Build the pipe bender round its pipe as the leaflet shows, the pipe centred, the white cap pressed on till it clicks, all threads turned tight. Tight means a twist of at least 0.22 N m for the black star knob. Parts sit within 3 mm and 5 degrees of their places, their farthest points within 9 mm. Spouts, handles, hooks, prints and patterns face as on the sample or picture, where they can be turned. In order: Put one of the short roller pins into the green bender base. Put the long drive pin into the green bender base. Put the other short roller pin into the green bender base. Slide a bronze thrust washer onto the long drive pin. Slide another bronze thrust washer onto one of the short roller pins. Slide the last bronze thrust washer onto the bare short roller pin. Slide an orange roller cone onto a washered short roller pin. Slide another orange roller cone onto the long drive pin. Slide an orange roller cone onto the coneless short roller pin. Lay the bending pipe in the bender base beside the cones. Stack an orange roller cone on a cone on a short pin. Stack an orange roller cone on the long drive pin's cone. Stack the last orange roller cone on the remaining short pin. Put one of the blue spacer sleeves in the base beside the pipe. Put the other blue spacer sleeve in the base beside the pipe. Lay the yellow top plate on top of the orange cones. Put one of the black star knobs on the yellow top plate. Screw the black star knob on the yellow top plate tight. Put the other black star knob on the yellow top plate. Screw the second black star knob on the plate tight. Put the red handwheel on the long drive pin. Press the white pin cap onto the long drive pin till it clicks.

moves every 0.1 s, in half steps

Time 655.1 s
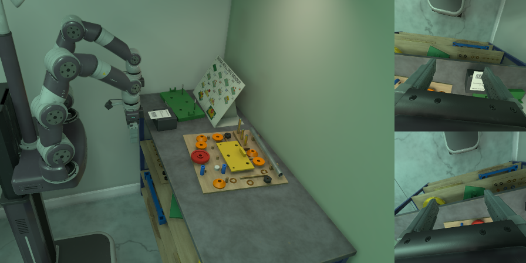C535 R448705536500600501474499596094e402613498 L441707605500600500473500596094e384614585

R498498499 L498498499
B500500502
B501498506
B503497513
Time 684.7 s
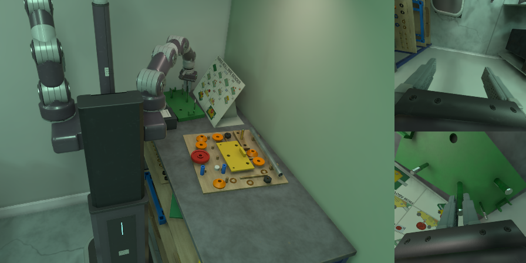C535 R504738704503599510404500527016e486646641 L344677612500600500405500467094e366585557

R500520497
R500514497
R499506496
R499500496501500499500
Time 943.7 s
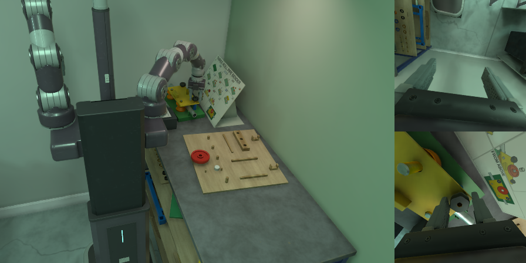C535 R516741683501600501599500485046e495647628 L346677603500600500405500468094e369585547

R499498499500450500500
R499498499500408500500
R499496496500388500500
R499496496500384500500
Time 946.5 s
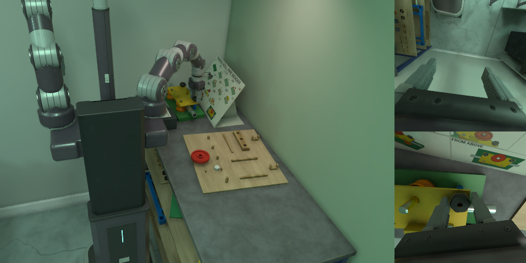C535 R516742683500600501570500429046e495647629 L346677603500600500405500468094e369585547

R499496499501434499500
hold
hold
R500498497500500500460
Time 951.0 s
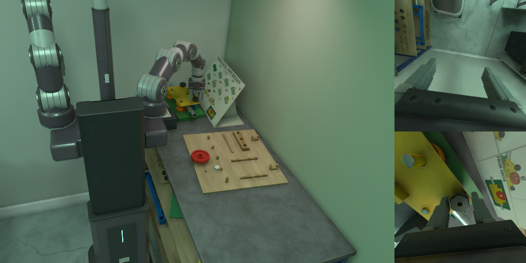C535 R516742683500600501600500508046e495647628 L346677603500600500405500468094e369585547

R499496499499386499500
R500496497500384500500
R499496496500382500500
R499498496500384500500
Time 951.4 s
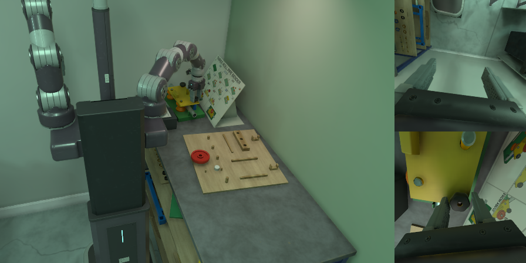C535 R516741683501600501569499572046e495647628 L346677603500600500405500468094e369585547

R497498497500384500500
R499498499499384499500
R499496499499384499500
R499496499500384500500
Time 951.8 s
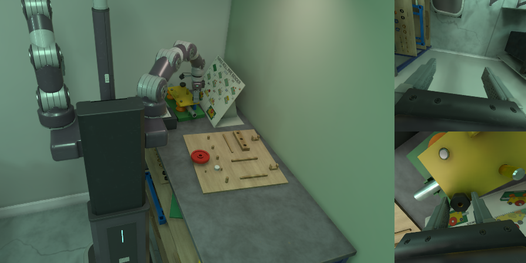C535 R516741683501600501483499598046e495647629 L346677603500600500405500468094e369585547

R499498496500384500500
R499498496499384499500
R500496497499384499500
R499496499500382500500
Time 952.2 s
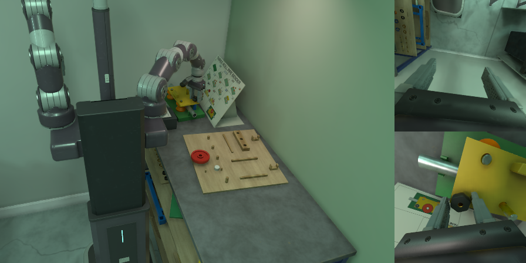C535 R516741683501600501416500554046e495647628 L346677603500600500405500468094e369585547

R500498497500384500500
R499498496499384499500
R499498496499384499500
R497496497499384499500
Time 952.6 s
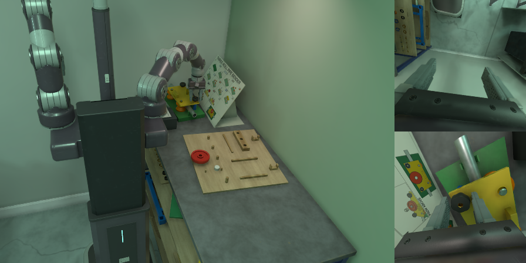C535 R516741683501600501404501473046e495647628 L346677603500600500405500468094e369585547

R499496499500384500500
R499498499500384500500
R500498497500384500500
R500498497499384499500
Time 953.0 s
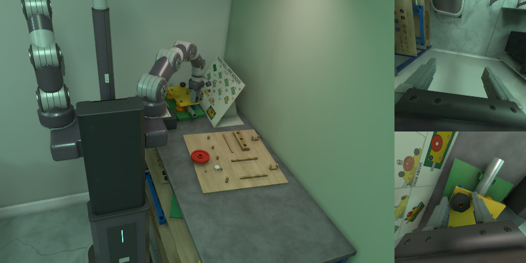C535 R516742683500600501455501411046e495647628 L346677603500600500405500468094e369585547

R500496497499384499500
R497498497500384500500
R497496497500384500500
R499498496500384500500
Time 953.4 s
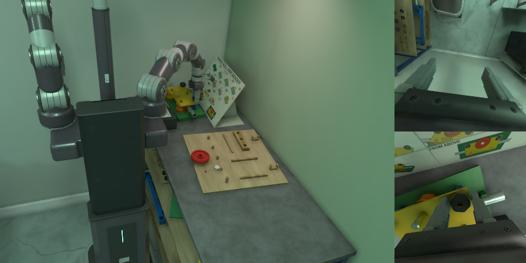C535 R516741683500600501536501407046e495647628 L346677603500600500405500468094e369585547

R499498496500384500500
R500498497500412500500
R499496499501458499500
hold
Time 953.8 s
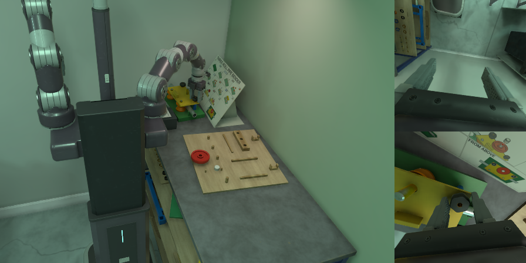C535 R516741683501600501583500444046e495647628 L346677603500600500405500468094e369585547

R497496497500500500460
R500498497500500500460
R500498497500500500463
hold
hold
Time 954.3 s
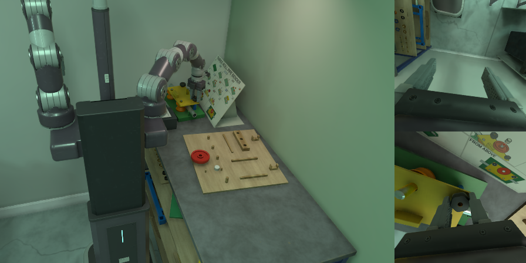C535 R516741683501600501583500444037e495647628 L346677603500600500405500468094e369585547

R500498497500528500500
R500498497500570500500
R500498497500598500500
R500498497501608501500
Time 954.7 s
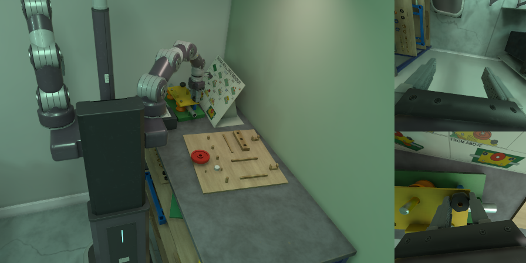C535 R516741683501600501553500415037e495647629 L346677603500600500405500468094e369585547

R500498497501610501500
R500498497503610500500
R500498497503608500500
R500498497503610500500
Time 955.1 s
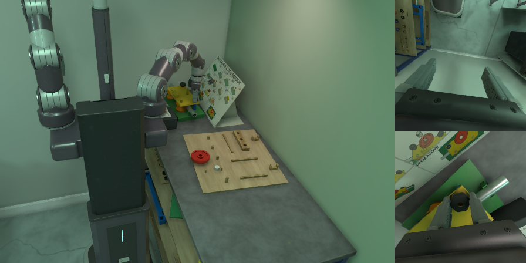C535 R516741683501600501478501402037e495647629 L346677603500600500405500468094e369585547

R500498497503610500500
R500496497503608500500
R500496497503608500500
R500496497501608499500
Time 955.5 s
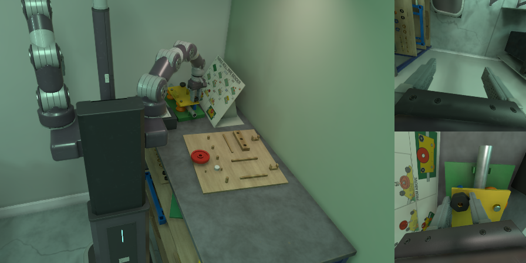C535 R516741683500600500421500439037e495647629 L346677603500600500405500468094e369585547

R500496497501610499500
R500496497501610499500
R500496497501610499500
R500496497501610499500
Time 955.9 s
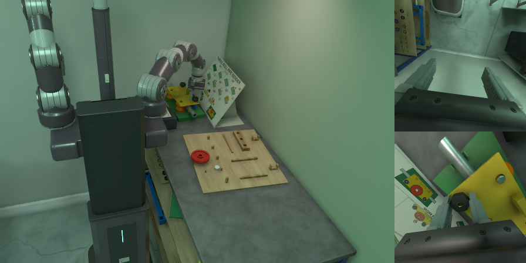C535 R516742684500600501403500522037e495647629 L346677603500600500405500468094e369585547

R500496497501608499500
R499496496501610499500
R499496496501610499500
R499496496501610499500
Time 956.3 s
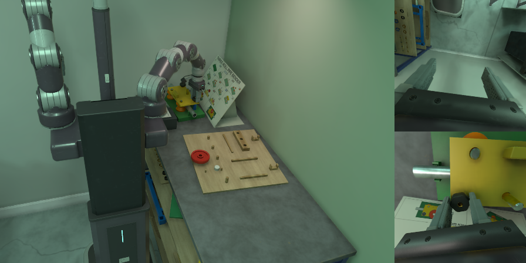C535 R516742683500600501439499579037e495647628 L346677603500600500405500468094e369585547

R499496496501608499500
R499496496501610499500
R499496496501596499500
R500496497501574499500
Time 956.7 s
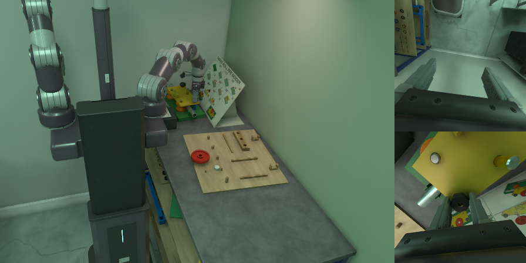C535 R516742683500600501519499598037e495647628 L346677603500600500405500468094e369585547

R500496497501556499500
R500496497501552499500
R500496497501552499500
R500496497501554499500
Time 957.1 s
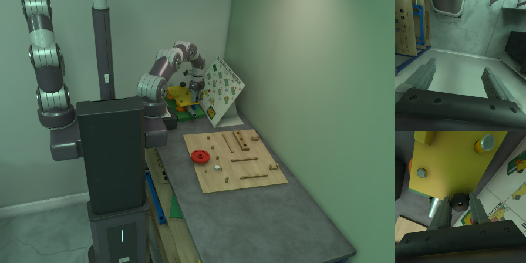C535 R516742683500600501551499586037e495647628 L346677603500600500405500468094e369585547

R500496497501554499500
R500496497501554499500
R500498497500500500500
hold
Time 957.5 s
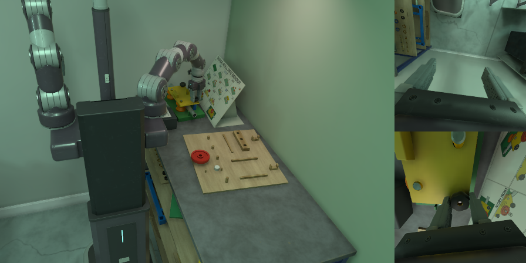C535 R516742683501600501574499567037e495647628 L346677603500600500405500468094e369585547

hold
hold
hold
R497498500500500500500
R497498500500512500500
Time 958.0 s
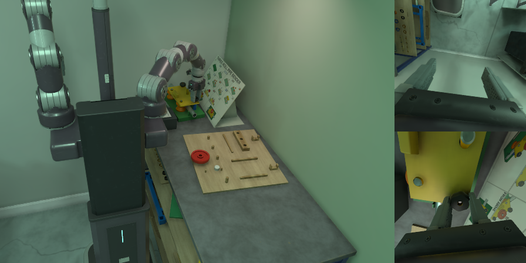C535 R516742683501600501570499571037e495647628 L346677603500600500405500468094e369585547

R497498500500522500500
R499498499501520501500
hold
hold
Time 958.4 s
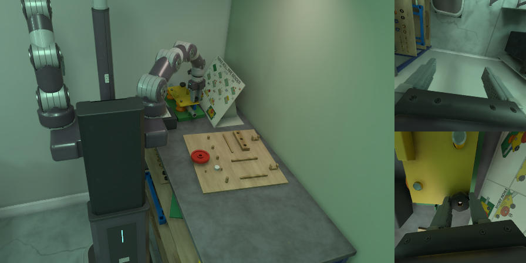C535 R516742683500600501577499564036e495647629 L346677603500600500405500468094e369585547

R499498499501502499510
hold
hold
hold
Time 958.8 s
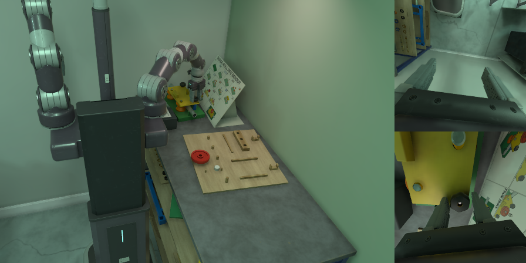C535 R516742683501600501577499564046e495647629 L346677603500600500405500468094e369585547

R499492496
R499468496500498500500
R500446492500496500496
R500448472501484499500
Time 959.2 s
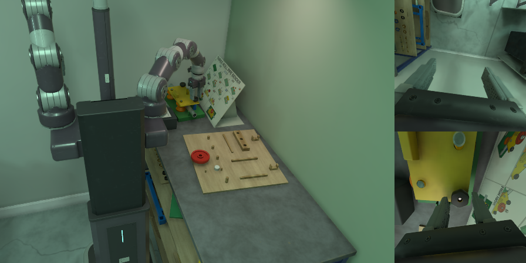C535 R516736683501600501576499564046e495642627 L346677603500600500405500468094e369585547

R500468443501474499500
R500484424501466499500
R503494415501462499500
R503500412503460497500
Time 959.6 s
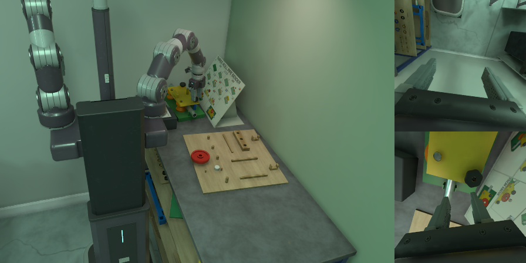C535 R517733670502600504560496580042e495629620 L346677603500600500405500468094e369585547

R503506409503458497500
R503508407501458496500
R503510407501460496500
R504510402500460494500
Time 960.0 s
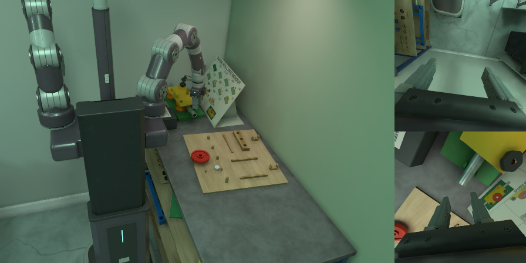C535 R518735651504600507534492594042e497621612 L346677603500600500405500468094e369585547

R505512398500460494500
R507512394501460493500
R508514390500462492500
R508514384500464492500
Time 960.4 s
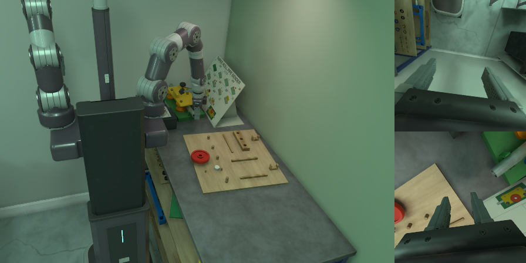C535 R519737632506599509509490599042e500617602 L346677603500600500405500468094e369585548

R510514383500466492500e523496443 Le499500501
R512514383499470490500e524500439
R514516381496474490500e530504436
R518516380496478490500e534510435
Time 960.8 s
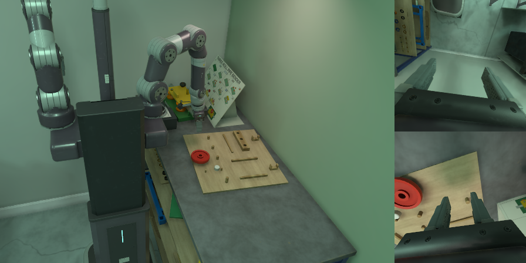C535 R521741609511599511485491598042e506617591 L346677603500600500405500468094e369585547

R520520378494484489500e538516431 Le501498499
R517524381493490490500
R515528388491496492500
R511530409493500493500
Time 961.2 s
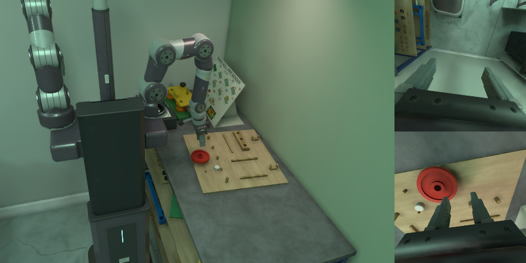C535 R525746585517598509474496596042e514621576 L346677603500600500405500468094e369585548

R508530435494502494500
R504520465
hold
hold
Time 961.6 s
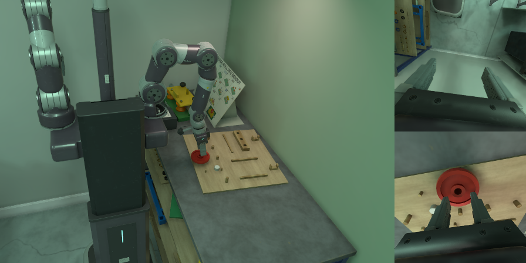C535 R527751573519598506474499597042e518626570 L346677602500600500405500468094e369585547

R500498500499500499500
hold
hold
hold
hold
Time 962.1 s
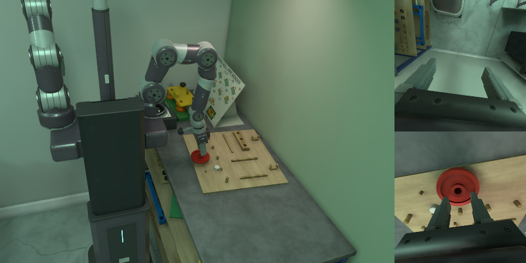C535 R527751573520598506474500597042e518626570 L346677603500600500405500468094e369585547

R500500500
hold
R499500501
hold
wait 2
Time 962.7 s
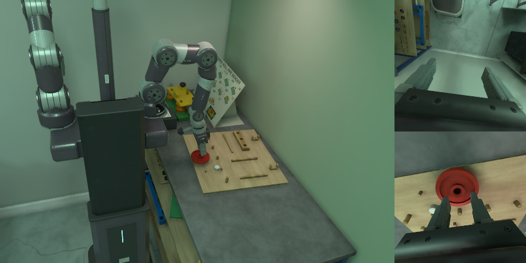C535 R527751573520598506474500597042e518626570 L346677603500600500405500468094e369585547

R496516493
R493530490
R493530493499500501500
R497520497
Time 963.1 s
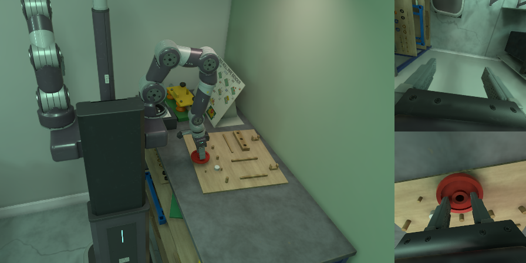C535 R526756572520598505474500597042e520631570 L346677603500600500405500468094e369585547

R499510499500500500500
hold
hold
R497500500500500500460
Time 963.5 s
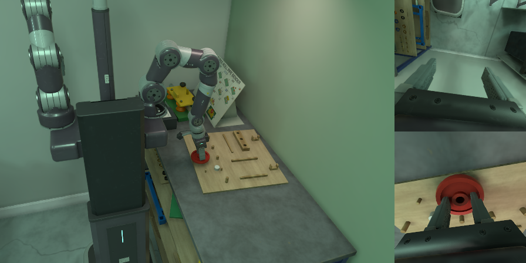C535 R526757572520598505474500597042e520632570 L346677603500600500405500468094e369585547

R499500499500500500460
R499500499500500500466
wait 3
R500496500
R500474500
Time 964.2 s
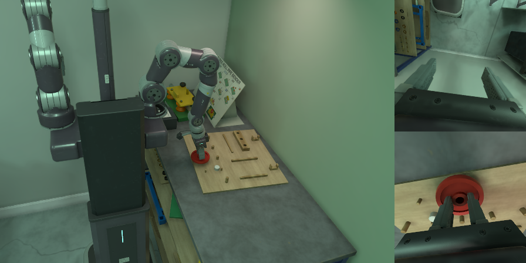C535 R526757572519598505474500597031e520632570 L346677603500600500405500468094e369585547

R499450501
R496440510500494500500
R494442523500488500500
R493452547500478500500
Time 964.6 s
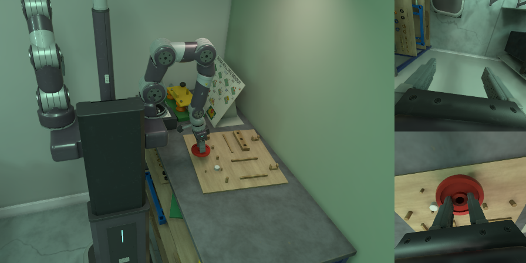C535 R526746574519598506471500596031e515621571 L346677602500600500405500468094e369585547

R490464566500470500500
R487470583500462500500
R485474592501460501500
R483476599501458501500
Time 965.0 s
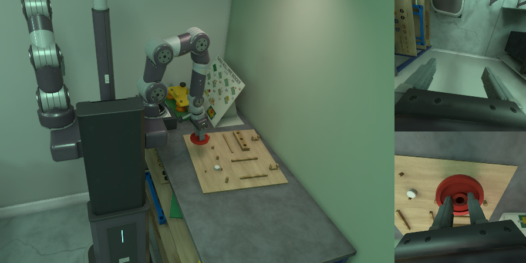C535 R523740590517598510448501586031e507615581 L346677603500600500405500468094e369585547

R482478603501460501500
R479478609501460501500
R479478612503462500500
R479480615501464499500e478492562 Le501500501
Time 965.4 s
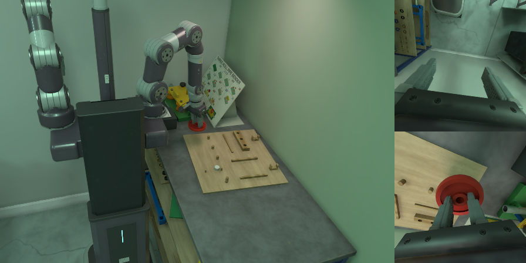C535 R520736609514598513429500570031e499612591 L346677603500600500405500468094e369585547

R479482615501468499500e479498564
R478482616500472500500e486496571 Le500502500
R476480617500474500500e485496572 Le500504500
R473482617503476500500e479504561
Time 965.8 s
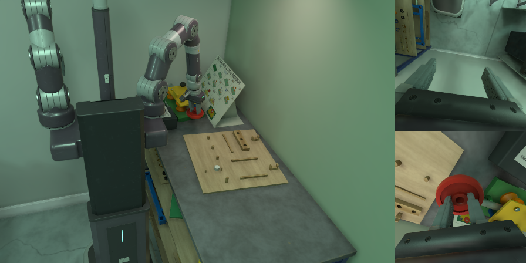C535 R515731636510598516414501551031e496611605 L346677603500600500405500468094e369585547

R476482617503478500500e475514548
R479480615503482500500e476522541
R480478616501484501500e479526541
R482478615501484501500e482530541
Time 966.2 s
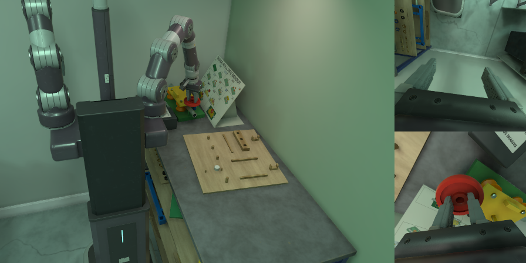C535 R511727660508598517408500539031e491614614 L346677603500600500405500468094e369585547

R485478615503486500500e486536542
R485482615503488500500e485544544
R483484616501488499500e486554545
R483488616501490499500e489570551
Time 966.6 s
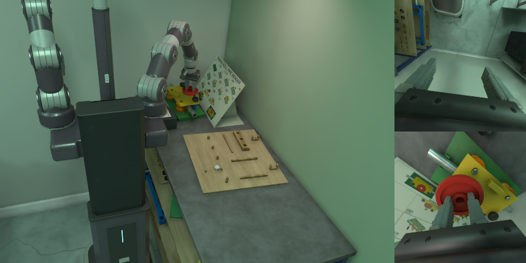C535 R507724684506598518405500530031e488623623 L346677603500600500405500468094e369585547

R486494613503490500500
R487506592
R492514565503496500500
R496510533
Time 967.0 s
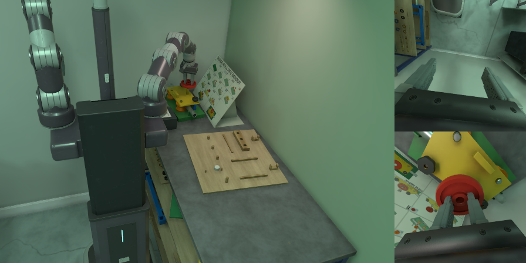C535 R504724704505598518403500525031e486640632 L346677603500600500405500468094e369585547

R499502510
hold
hold
hold
